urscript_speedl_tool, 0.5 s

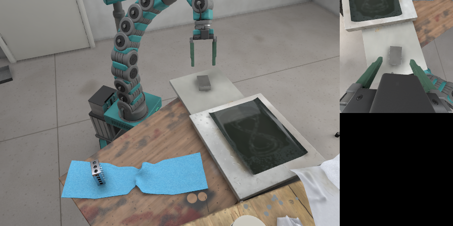R 137 617 845, 4 86 -52, -100 0 -7, 80. Camera 1508, -1 74 67, 100 1 0

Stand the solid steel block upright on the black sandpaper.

speedl(in_tool([-0.007, -0.001, 0.039, 0.00, 0.00, 0.00]), a=5)
rq_move(0)
